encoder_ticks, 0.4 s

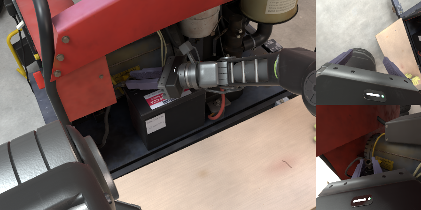R joints 56 82 7 36 86 46 46, 679 -616 218, 96 6 -28, 6 -100 0, 26. L joints -45 37 -9 90 -12 66 43, 456 -75 473, 0 0 -100, 0 -100 0, 110. Torso joints 278. Camera 360 -23 903, 25 -59 -77, -95 -31 -7
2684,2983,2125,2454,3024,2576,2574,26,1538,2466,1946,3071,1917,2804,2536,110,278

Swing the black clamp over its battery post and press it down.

2662,2951,2096,2485,3000,2531,2622,0,1538,2465,1946,3071,1917,2804,2536,110,278
